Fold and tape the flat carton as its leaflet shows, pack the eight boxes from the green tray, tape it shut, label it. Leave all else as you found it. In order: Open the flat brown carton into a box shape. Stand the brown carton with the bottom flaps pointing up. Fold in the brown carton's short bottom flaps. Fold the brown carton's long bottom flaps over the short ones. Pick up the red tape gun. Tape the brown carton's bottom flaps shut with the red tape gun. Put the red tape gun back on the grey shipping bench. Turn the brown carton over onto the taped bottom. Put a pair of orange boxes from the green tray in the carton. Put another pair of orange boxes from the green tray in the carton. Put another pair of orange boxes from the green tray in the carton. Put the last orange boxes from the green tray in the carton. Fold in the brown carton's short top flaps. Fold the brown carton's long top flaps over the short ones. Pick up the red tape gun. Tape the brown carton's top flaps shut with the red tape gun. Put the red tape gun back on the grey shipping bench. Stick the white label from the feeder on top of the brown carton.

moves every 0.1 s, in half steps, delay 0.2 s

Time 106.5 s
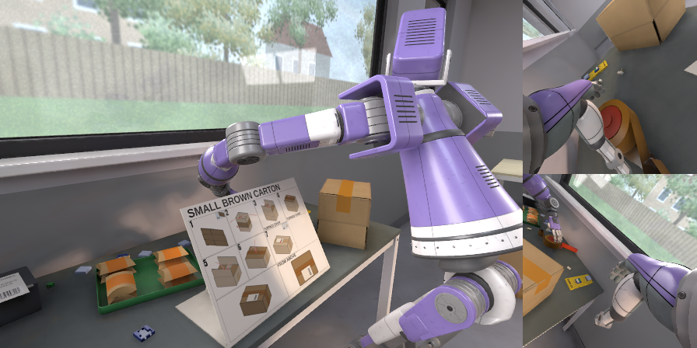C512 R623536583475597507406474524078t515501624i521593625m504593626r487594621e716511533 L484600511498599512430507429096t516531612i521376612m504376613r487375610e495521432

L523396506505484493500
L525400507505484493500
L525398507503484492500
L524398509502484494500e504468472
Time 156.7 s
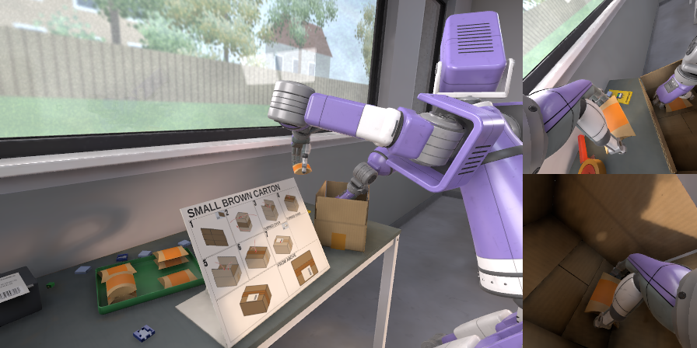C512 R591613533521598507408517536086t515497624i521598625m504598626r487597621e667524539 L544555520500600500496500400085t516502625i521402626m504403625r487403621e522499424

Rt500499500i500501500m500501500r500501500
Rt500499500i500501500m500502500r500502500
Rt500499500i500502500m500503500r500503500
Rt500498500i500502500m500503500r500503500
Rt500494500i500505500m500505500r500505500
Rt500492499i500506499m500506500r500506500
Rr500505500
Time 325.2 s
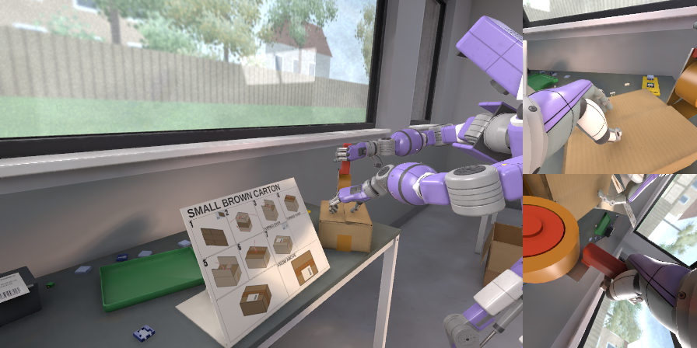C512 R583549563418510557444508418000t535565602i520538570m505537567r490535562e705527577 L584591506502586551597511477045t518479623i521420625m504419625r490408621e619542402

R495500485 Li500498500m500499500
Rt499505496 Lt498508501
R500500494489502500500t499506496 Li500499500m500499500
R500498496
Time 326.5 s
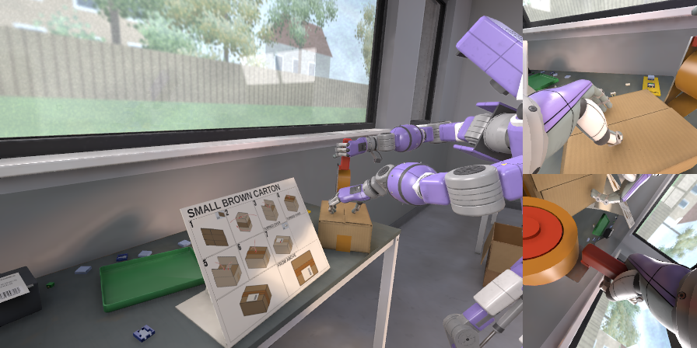C512 R581542559417508555446512417000t535565602i520538569m505537567r490535562e703523578 L583591506502586551597511478054t517485624i521416626m504417625r489408621e619542402

R490468458506502496500m500509494
R490476452508502496500t499507495
R490486447510502495500
R489490445510502495500r500507483
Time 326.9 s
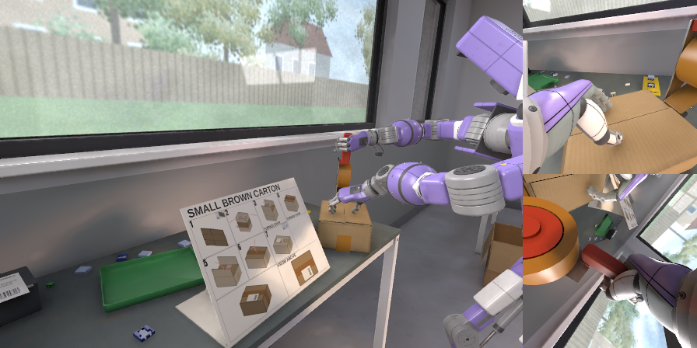C512 R580535553418504557446522419000t535565602i520538569m505537567r490535562e697520578 L583591506502586551597511478054t517485624i521416626m504417625r489408621e619542402

R489494445510502495500
R488498446510502495500
R488500446510502495500
R488502446512502496500
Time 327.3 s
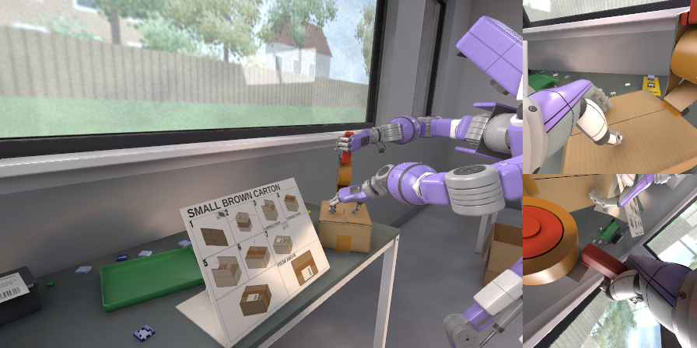C512 R578533542418498557447537424000t535565602i520538569m505537567r491535562e686517578 L583591506502586551597511478054t517485624i521416626m504417625r489408621e619542402

R488504446512502496500
R487504448508502496500
R490504453501502498500 L502516501
R491502460 L503510499
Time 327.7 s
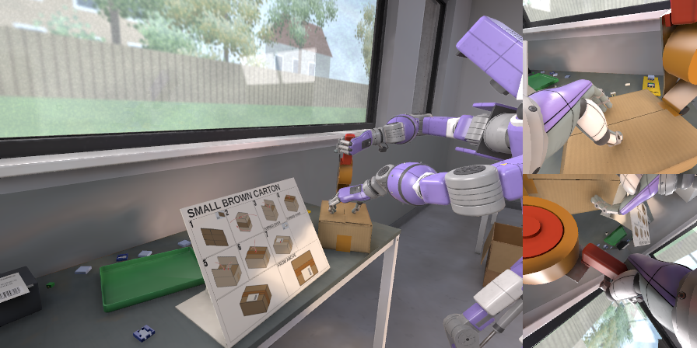C512 R575534532417492556448550430000t535565602i520538569m506537567r491535562e674514575 L583591506502586550597511478054t517485624i521416626m504417625r489408621e619542402

R492506469 L504500500502500494500
R493508478 L511486498508498496500r498501500
R495508483496502500500 L526476499518494498500t499502500m500499500r499509500
R497508484 L549476505532488501500
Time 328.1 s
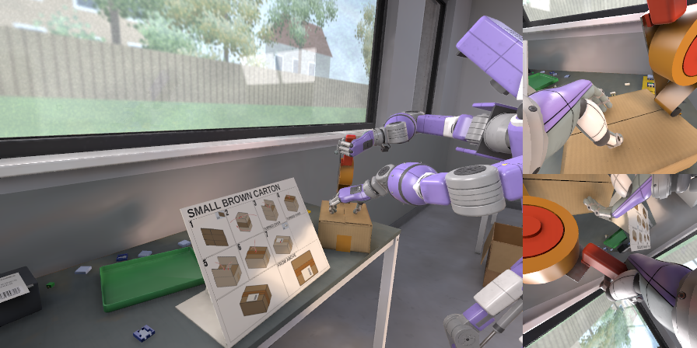C512 R573533525418492556448551431000t535565602i520538569m506537567r491535562e666513573 L584590506503586551597510478058t516489624i521416626m504416625r488408622e619543401

R496510482497502501500e478494490 L568484512544482503500r500505500e541586477
R495510479 L575492515548480503500e556600487
R494510470500500500500 L576494520550480504500e568604500
R490514458502500501500 L573498527547480505500e577602516
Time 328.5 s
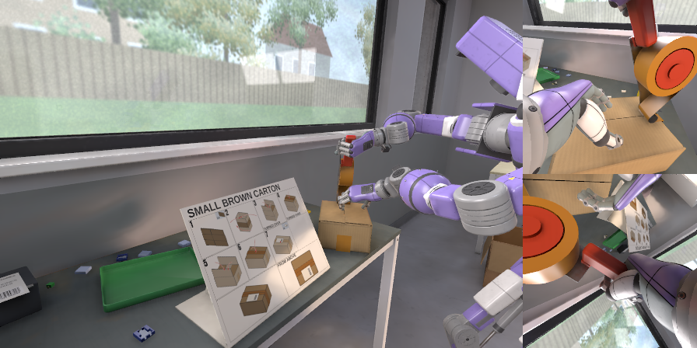C512 R573533521418492556448552432000t535565601i520538569m506537567r491535562e661511571 L595585508496571570598515490060t515491624i521416626m504416625r488415621e627558396

R487516448503502499500t498506496 L568504534541484505500e581592528
R487516444503502499500 L562506534537486503500e577576533
R487516444504500500500i500506482 L547504524529488502500e560552527
R486518439504500500500 L526504512
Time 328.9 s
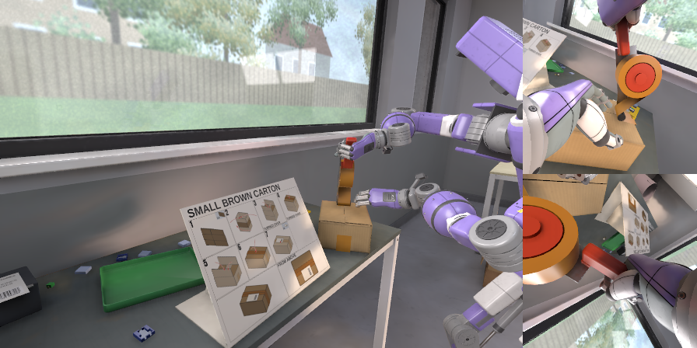C512 R570534512418490556449556435000t535565602i520538569m506537567r491535562e650509564 L609584514484546587598518508060t515491624i521416626m504416625r488415621e643577401

R487520438504500500500 L507502505
R486522435504500500500t499506496r499507484
R486522435504500500500
R485520437504502500500e447500436
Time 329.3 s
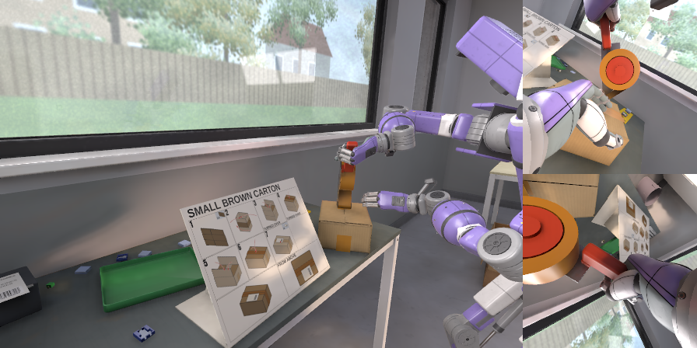C512 R568536499417487555450562439000t535565602i520538569m506537567r491535562e638508553 L614584517480537591597518514060t515491624i521416626m504416625r488415621e647580403

R485520437504502500500 L493500502
R486522435503500499500 L481502506
R486522435503500499500 L469506510
R486522433503500499500 L459506513
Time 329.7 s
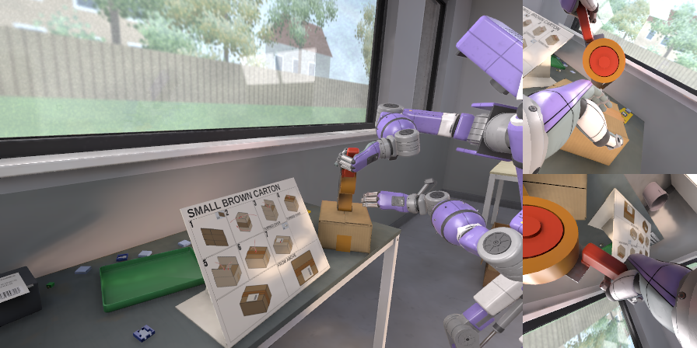C512 R565538486417484554451568445000t535565602i520538569m505537567r490535562e627508539 L613584517480537591597518514060t515491624i521416626m504416625r488415621e647579403

R485522432502500501500 L457506514
R485524432502500501500e471512429 L457508514e482488515
R486524435502500501500 L462508511e484490513
R487520442500500500500t499506496 L476510508e493496508
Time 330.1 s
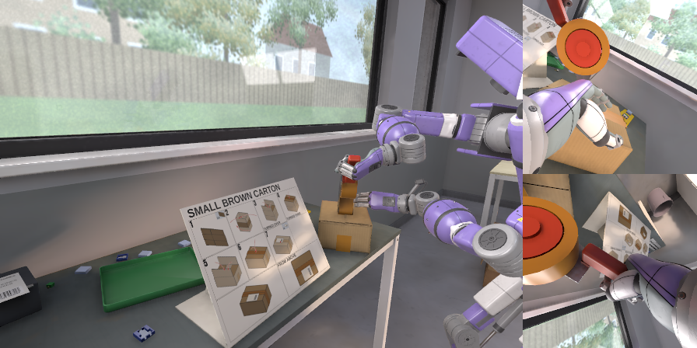C512 R561541472417481553452573451000t535565602i520538569m505537567r490535562e620509524 L605586520480537591597518514060t515491624i521416626m504416625r488415621e644577406

R488520446498500499500 L488510504e500500504
R489520449497500501500 L493514502e504502501
R490520452497500501500 L496512500e504502501
R490522452497500501500i499507482 L497514501e504502501
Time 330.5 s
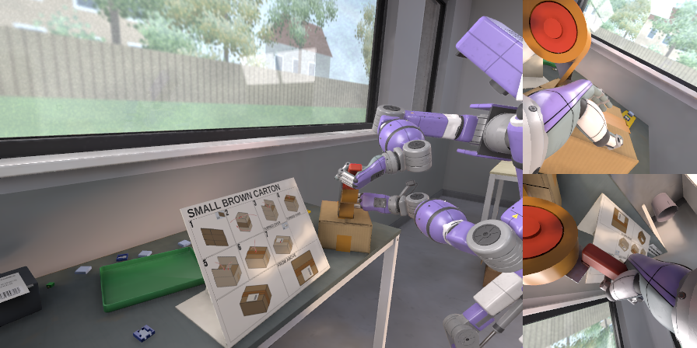C512 R559544460417479551454577456000t535565602i520538569m505537567r490535562e617510511 L600588521480537591597518514060t515491624i521416626m504416625r488415621e643577407

R490520453500500500500 L497512501e504502501
R490520458502500501500 L497512501e502502501
R492518465504500500500 L497510501501500498500
R491516471507500498500i500507482
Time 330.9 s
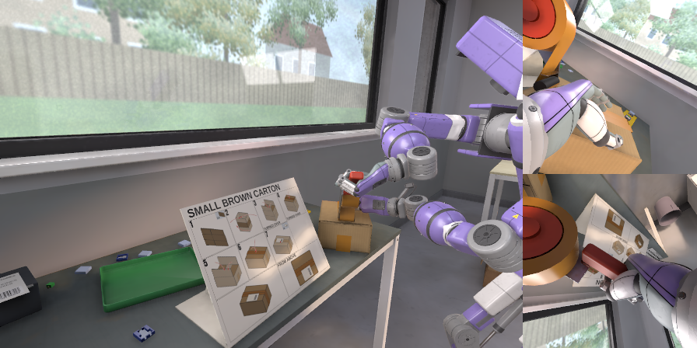C512 R557546450416477550455580461000t535565602i520538569m505537567r490535562e616512501 L600589521480537591597519514060t515491624i521416626m504416625r489415621e644577408

R492514476507500498500
R494516476 Lr497499501
R495516479t499505496
R495516479 Lr496499501
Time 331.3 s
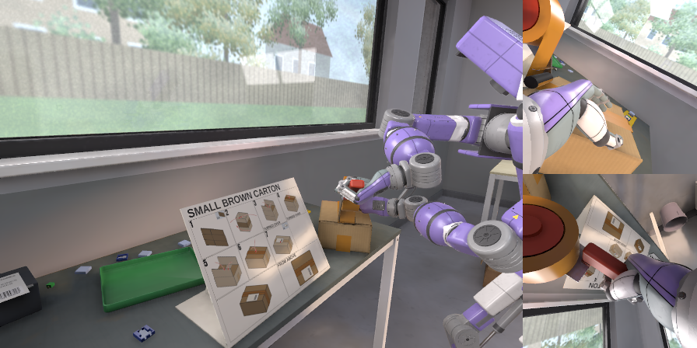C512 R555549444416475548456584468000t535566601i520538569m506537567r490535562e617515493 L600589521479536591597519514060t515491624i521416626m504416625r490416621e644577408

R493518485e501528485
R496520492503498499500t499504497e501530498 Lr496500501
R499520504510500497500e501528503 L498510499r495500501
R501512509518500496500t499504498e501520503
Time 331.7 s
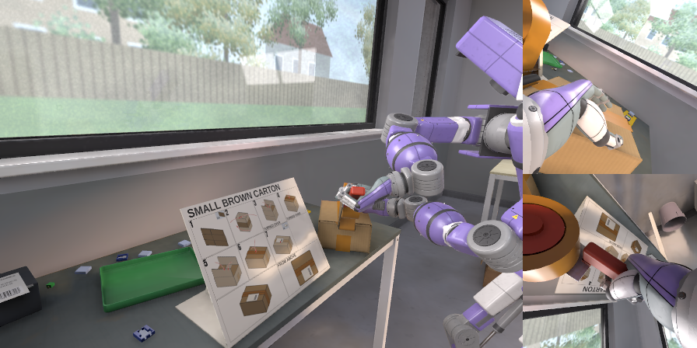C512 R554553440416475549455583466000t535566600i520539569m506537567r491534562e617520490 L600589522480536591597519514060t515491624i521416626m504416625r489415621e644578408

R501508509522500493500t499503498r499508484e501516503
Re500508504
R499500508510500495500t499503498
Rt499503499i499507483 Lr495500500
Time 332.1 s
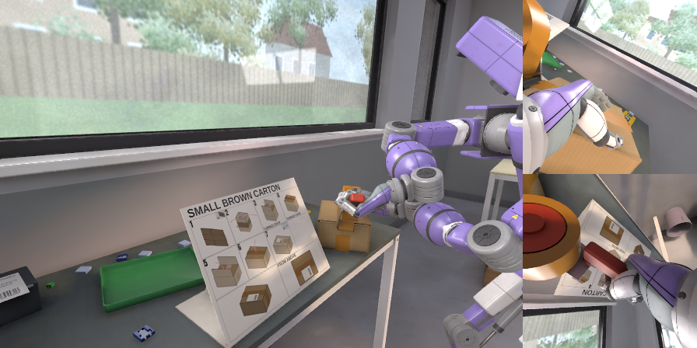C512 R555556441416472546457586473000t535566600i520539569m506537567r491534562e617524490 L600589522480536591597519514060t515491624i521416626m504416625r488415622e644577408

Rt499502499m499509495
R498502506 Lr495500499
R498514506 L498512495
R500524506512500496500e503522499 Lr495501499
R500528506t498502499e504528501
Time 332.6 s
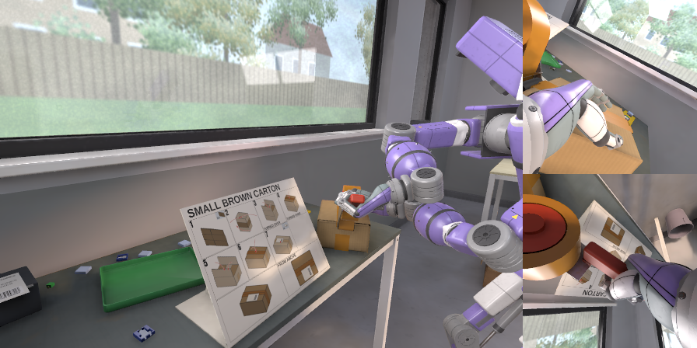C512 R555556441416472546457586473000t535566601i520539569m506537567r491534562e617525490 L600589522480536591597519513060t515491624i521416626m504416625r488415622e644577408

R500528506e504526501
R498528506e504526500
R498526506r498508485e506526502
R500526506e506524502
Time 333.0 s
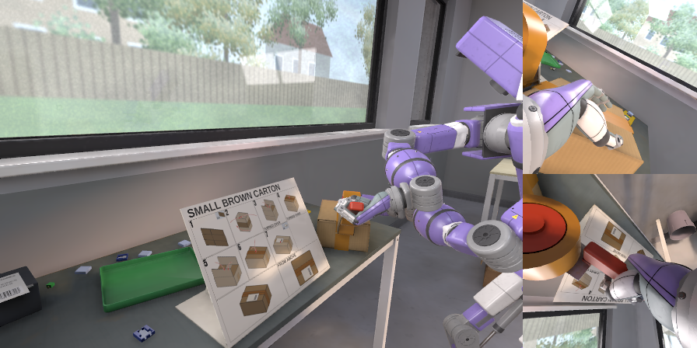C512 R555562441416472547457586474000t535566601i520539569m506537567r491534562e618532490 L600589522480536591597519513060t515491624i521416626m504416625r487415621e644577408

R501518513505498498500e501516513 Lr496501501
R503492531494498500500
R506466547484498503500
R508454554482500504500
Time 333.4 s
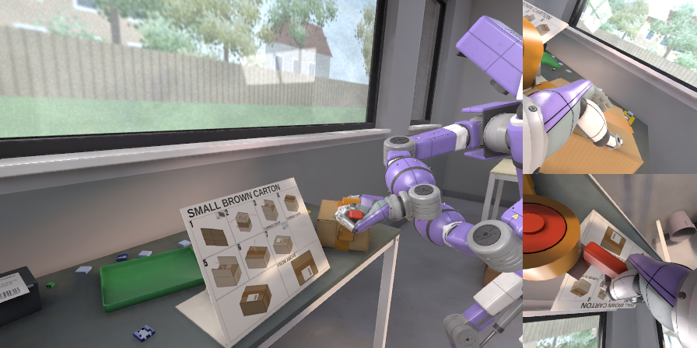C512 R555566442416473547456586472000t535566601i520539569m506537567r491534562e619536493 L600589522480536591597520513060t515491624i521416626m504416625r487415622e644577408

R510458555482500502500
R510460553482498502500t499502499
R510460553482498504500
R508464552483500505500
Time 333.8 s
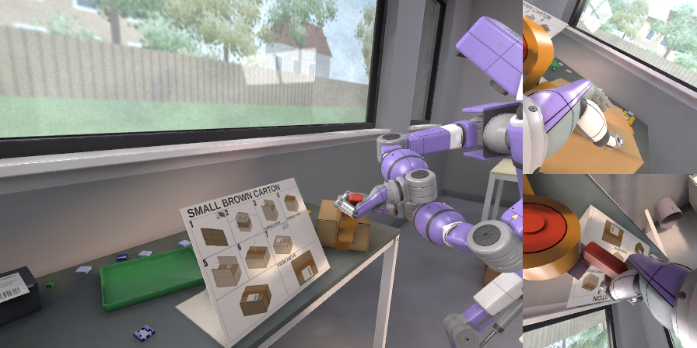C512 R557558452417479552453576455000t535566601i520539569m506537567r491534562e618533508 L600589522480536591597520513060t515491624i521416626m504416625r488415622e644577408

R505474534489500502500
R496492494 Lr496501499
R488500457510498497500t499502499
R485496437514498497500
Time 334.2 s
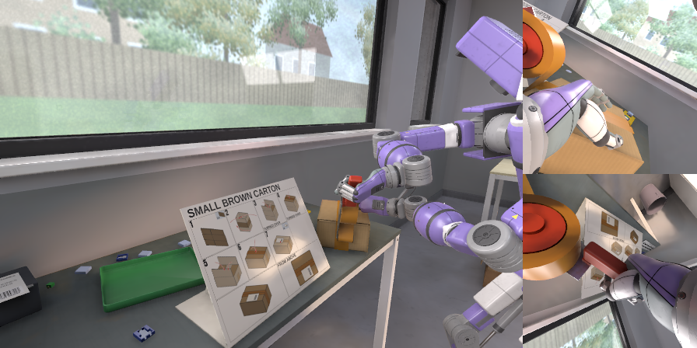C512 R559552459418485555450566444000t535565602i520539569m506537567r490534562e619532515 L600589522480536591597520513060t515491624i521416626m504416625r487415622e644577408

R486486439515500495500r499508486e489480436
R490482453512500496500
R493486467508500496500
R495494483 Lr496501501
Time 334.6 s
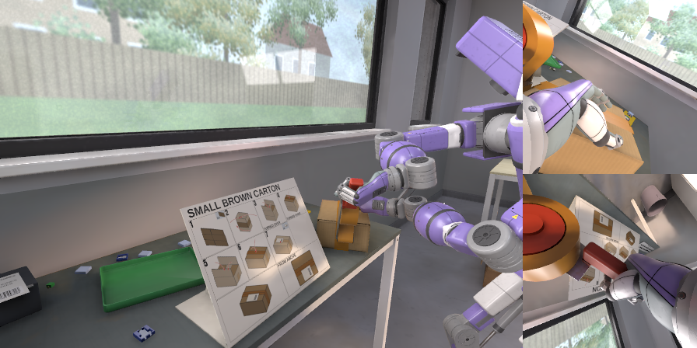C512 R556551448418481553451571449000t535565602i520539569m505537567r490534562e617530503 L600589522480536591597520514060t515491624i521416626m504416625r487415621e644577408

R498496495503498497500
hold
R499500502
Rm499508494
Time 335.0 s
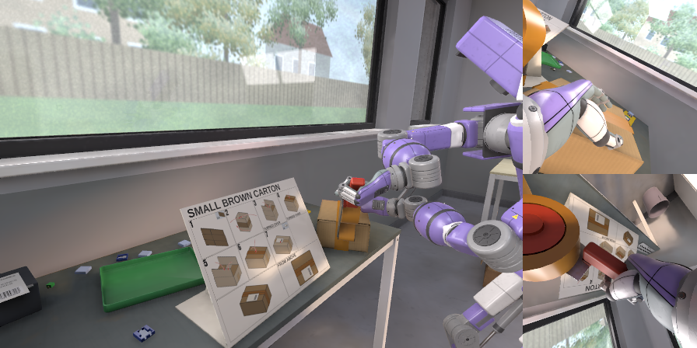C512 R555550444417481553452572450000t535565602i520539569m505537567r491534562e617530500 L600589522480536591597520514060t515491624i521416626m504416625r487415622e644577408

R499500502 L499512497t500502500i500497500m500498500r496499500
R496490505498498495500 L499500497t500508500i500492500m500492500r495492500
R493476508494496493500 L501488498t500513500i500487500m500487500r494484500
R489458513486490493500 L512476496499500497500t500517500i500485500m500483500r495481499
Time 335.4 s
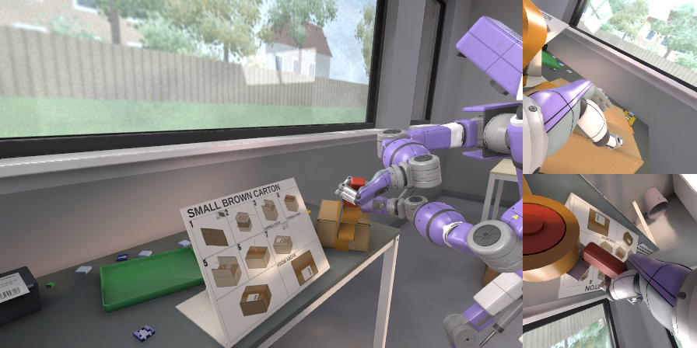C512 R555549445417482552453572449000t535565602i520539569m505537567r491534562e617529501 L600589522480536591597519514065t515493624i521413626m504413625r486413622e644577408

R487444519481484489500 L529466496501504498500t500517497i500483497m500483498r500481497e492492488
R483432523477482487500 L541468492497504501500t500517494i500484494m500483495r504483495e493494485
R482426525475482487500 L547470490494504504500t500515492i500483490m500485492r505488494e494496487
R483430523475482487500i499506483 L537470482483500511500t500517490i500483488m500484489r504489492e488490491
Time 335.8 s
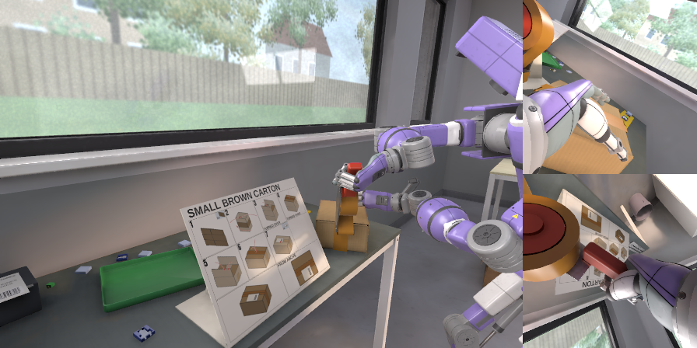C512 R552539448411494545463566435000t535565602i520539569m505537567r491534562e617524512 L605583520481537591597519512096t515514622i521392623m504392624r484389619e642576406

R483430522477482487500 L520464473471496521500t499517487i500486489m500486490r502488490e476478495
R483436522477482487500 L505458468460490528500i500489491m500487491e467468503
R484440520479484488500t499503498 L498456465452488531500r500491493e464462512
R483438522478484490500 L496454464449486534500t500502498e462458516
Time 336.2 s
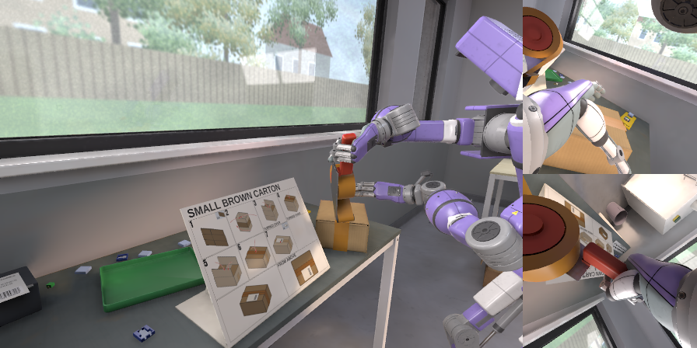C512 R548525452406509533477556420000t535565602i520539569m505537567r491534562e620519523 L609576515473551582594533510096t514534608i521374610m504373611r487374609e638572404

R484442520478484490500 L494456464449486534500t501501499e465458519
R483444522481486489500i500506483 L490456462449486534500e466456522
R487448519483486489500 L488458464449486534500e466452522
R490454515485488490500 L483460464451486535500e467450520
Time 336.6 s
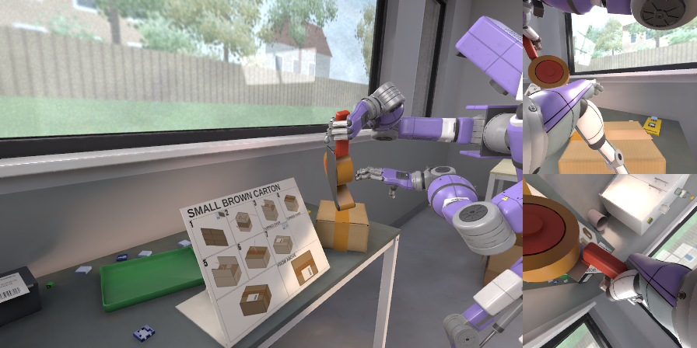C512 R545514456404520520490543410000t535565602i520539569m505537567r491534562e622515529 L607567506451567556581558502096t515536606i521371607m504369609r487370605e631563408

R491462514486490493500 L476460466451486535500e468446516
R493474508491494495500 L465460463449484534500e469442510
R496486505497496497500t498503498 L456460464449484534500
L449462464449486534500e482464496
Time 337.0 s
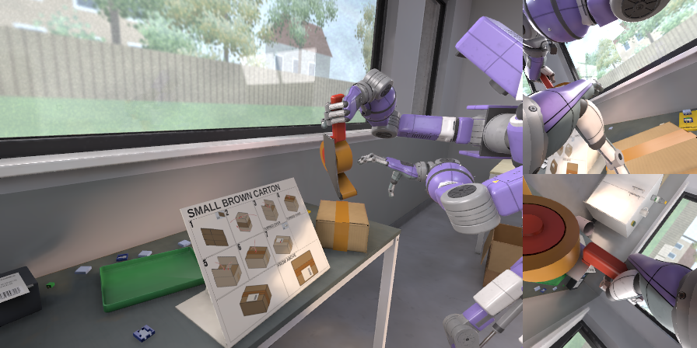C512 R543506458404526511499533406000t535565602i520539569m505537567r491534562e623513532 L601559497429566525565575485096t515537606i521371607m504369609r487369605e624552411

L447462463451486535500e495492485
L444464462451486535500e501506479
L446466463451486533500e493488478
Rt499503498 L444466462451486533500e485464477
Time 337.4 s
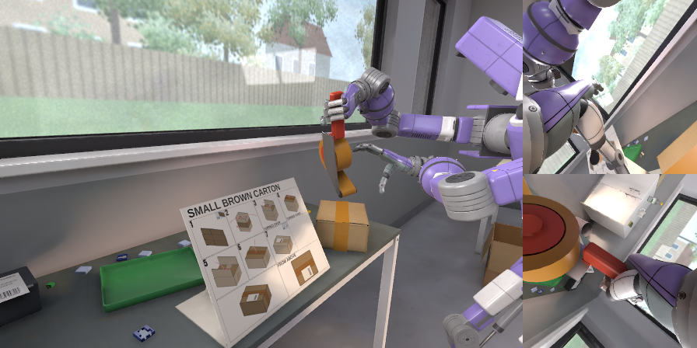C512 R543505458404526510500533406000t535565602i520539569m505537567r491534562e623513532 L590550488413550495548579463096t515537606i521371607m504369609r487369605e622548409

R500498500m500509495 L446464463457488531500e481452476
L454462470471492521500e485456477
Ri499506483 L463462473482494513500e489464477
L475466482e492474480
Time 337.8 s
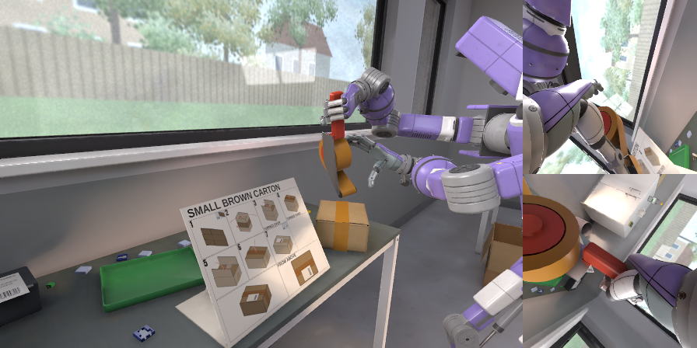C512 R542506458404526510499533406000t535565601i520539569m506537567r491534562e623513532 L578542480407526475536574443096t515537606i521371607m504369609r487369605e618540404

L481472487
L491484495
Rr498508485
L500500500
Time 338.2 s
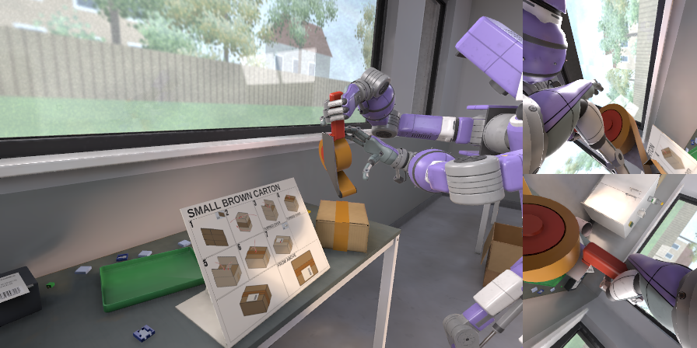C512 R542505458404526510499533406000t535565601i520539569m506537567r491534562e623513532 L574536477407523473535573441096t515537606i521371607m504369609r487369605e617536401

Rm499508494
L499500497t500498502i500502502m500503502r500502502
L488502491499500502500t500495505i500505505m500506505r500505504
L474502484r500505504
L467502479501502503500t500496504i500504503r500504503
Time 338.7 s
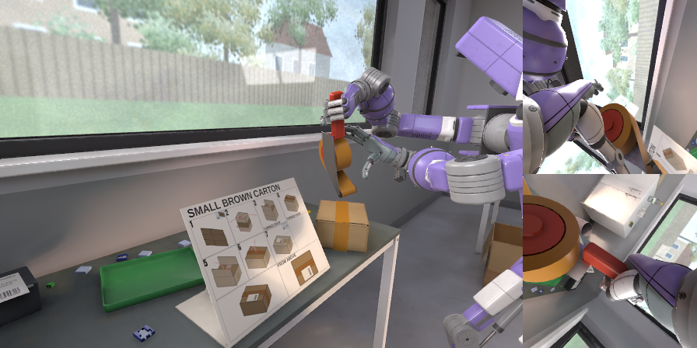C512 R542505458404526510499533406000t535565601i520539569m505537567r490534562e623513532 L573536476406523473535573441096t515535608i521372609m504372611r487371606e617536400

Rt499504498 L467500479501502503500t500496502i500504502m500502501
R502498501 L467500479t500501499i500501500m500501500e500490477
Rr499508486 L469500480t500499500i500502501e501488481
L481500487t500495503i500504502m500503501
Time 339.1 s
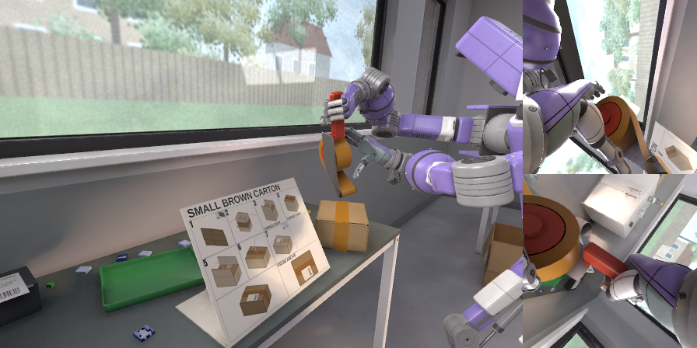C512 R542505458404526510499533406000t535565602i520539569m505537567r490534562e623513532 L566536472406522474533574441096t515530612i521377613m504376613r487375609e618535395

L493500495t500490506i500506504m500504502
Ri500507483 Lt500502499i500498499m500499500
Lt500505498i500495498
Rt499503497 Lt500504498i500497498m500500501r500501501
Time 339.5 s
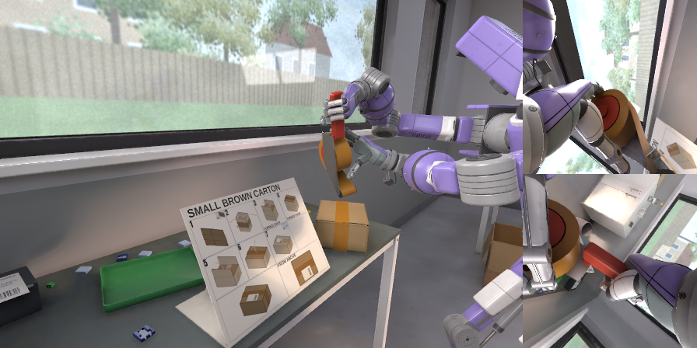C512 R542505458404526510499533406000t535565602i520539569m505537567r490534562e623513532 L563536470406522474533574441096t515525615i521381615m504379615r487375609e618534393

L500498500t500497502m500505504r500504504
hold
Rm500509494 L499498502t500496503i500499500m500505504r500505504
L499498502m500505504r500506504
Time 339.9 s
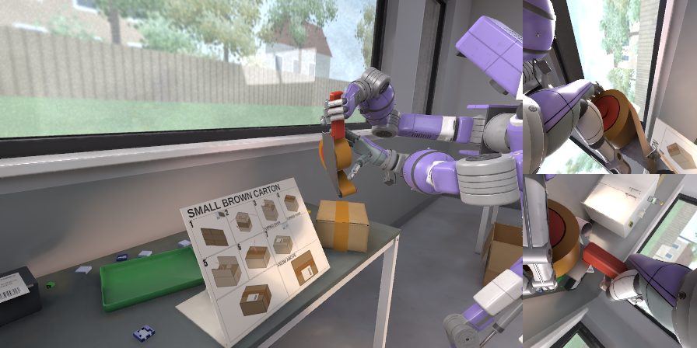C512 R543505458404526510499533406000t535566601i520539569m505537567r490534562e623513532 L563536470406522474533574441096t515527614i521378613m504381617r487378613e618534393

L499496502t500498501m500505503r500506504
L499496502m500506504r500506503
Ri499507483 Lt500498501m500506503r500505503
Rr499508485 L501498503t500497502m500505503r500505503
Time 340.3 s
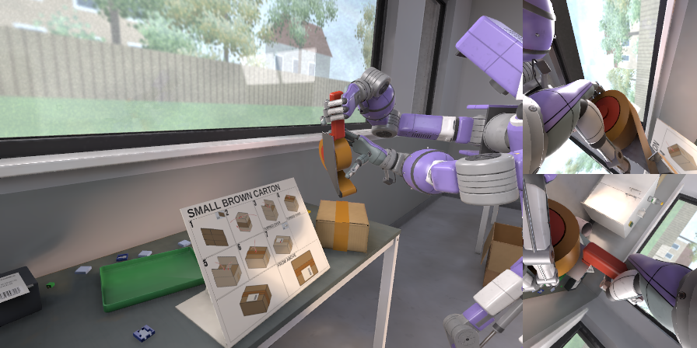C512 R543505458404526510499533406000t535566601i520539569m506537567r490534562e623513532 L563536471406522474533574441096t515524616i521376613m504387622r487385617e618534393

Lt500497502m500501500r500504503
Rt499503498 L500500500t500496502r500505503
Lr500505502
Lt500497502r500506501
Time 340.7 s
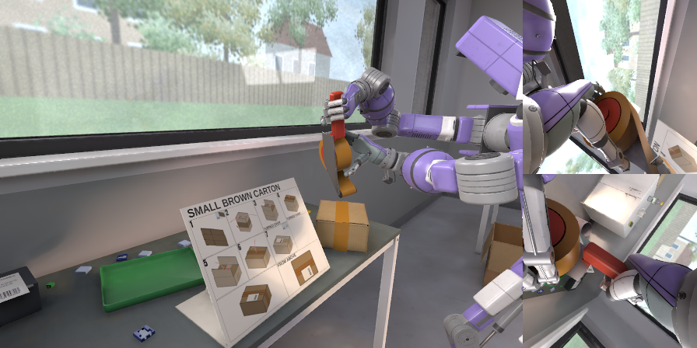C512 R543505458404526510499533405000t535566601i520539569m506537567r491534562e623513532 L563535471406522474533574441096t515521619i521376613m504389623r488391621e618534394

Lr500501500
Lt500495503
Lt500494503
Rt500504498 Lt500494503r500499500
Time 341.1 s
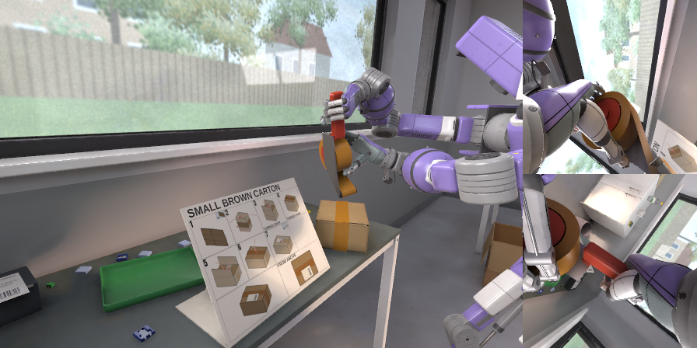C512 R543505458404526510499533405000t535566601i520539569m506537567r491534562e623513532 L563535471406522474533573441096t515517621i521376613m504389623r487393621e618534394

Lt500491503i500505503m500503501r500497498
Ri500507483 Lt500476505i500513506m500509502r500498499
Lt501461503i500520507m500514502r500500499
Rt499504498 Lt500458502i500519506m501518502r501508502
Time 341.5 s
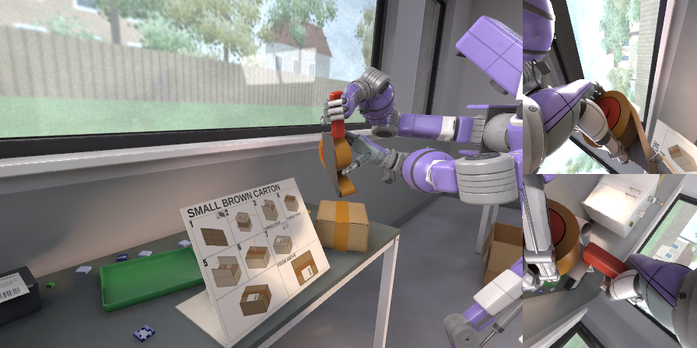C512 R542505459404526510499533406000t535566601i520539569m506537567r491534562e623513532 L563536471406522474533573441096t515511623i521382616m503388623r487389619e618534393

Rm499509494 Lm501519502r501511503
Lm501520502
R503500499t500497500i499504497m500501499r500503496
Rt500492505i499500506m500501502r500503497 Lt498465500i499513504
Rt500474518i500505534m500501518r500499506
Rt492450524i501533553m499527548r498509536
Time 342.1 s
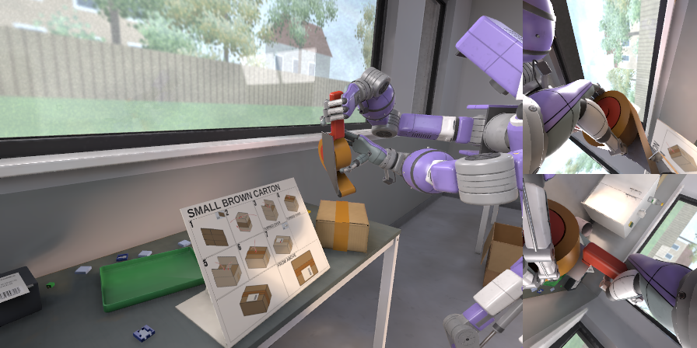C512 R542505458404526510500533406000t536564602i520539571m506536568r491535564e623513532 L563536471406522474533573441096t516504624i521388618m503389623r487392620e618534394

Rt486439517i503566544m499557554r496543556
Rt484448504i501559519m499565536r493569548 Lt497465501r501507502
Rt486469496i497536499r496556522
Rt492486496i498512497m500521499r502533501
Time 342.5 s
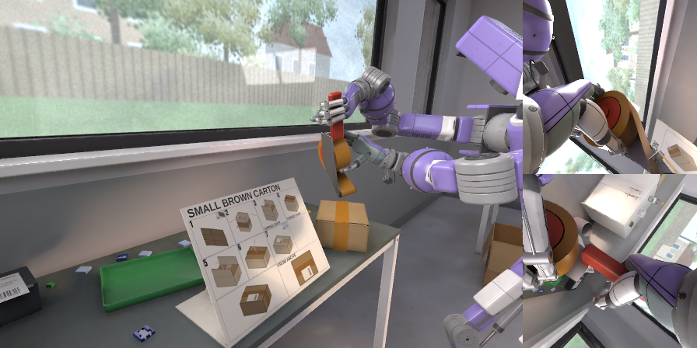C512 R543505458404527510499533406056t526509627i523585628m505573623r487556614e623512532 L563536471406522474534573441096t517504624i521388618m504389623r487392620e618534394

Rr503514497 Lt496464500i499512504m502519502
Rr502508498
hold
R508498501498506499500t499510501i500496501m500495500r500496500
